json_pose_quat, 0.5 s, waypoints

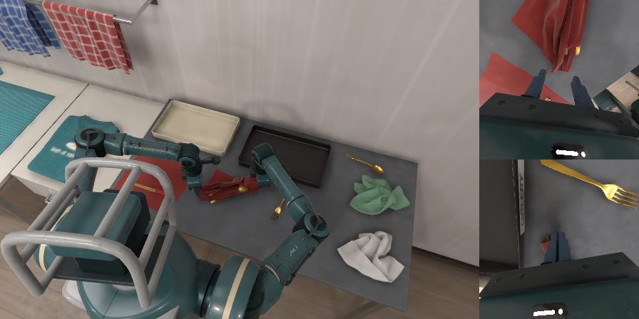R 528 -136 38, 0 -1 -100, -91 -41 0, 2. L 422 82 77, 1 0 -100, -90 -43 -1, 50. Base. Camera -62 -287 1122, 52 21 -83, 34 -94 -3
{"right": {"position": [0.528, -0.136, 0.038], "rotation": [0.003, 0.839, -0.544, 0.002], "gripper": 0.002}, "left": {"position": [0.422, 0.082, 0.077], "rotation": [0.001, -0.846, 0.533, -0.004], "gripper": 0.050}, "base": [0.000, 0.000, 0.000]}

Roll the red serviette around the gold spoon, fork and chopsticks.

{"right": {"position": [0.533, -0.127, 0.050], "rotation": [0.003, 0.855, -0.518, 0.002], "gripper": 0.000}, "left": {"position": [0.421, 0.086, 0.077]}}
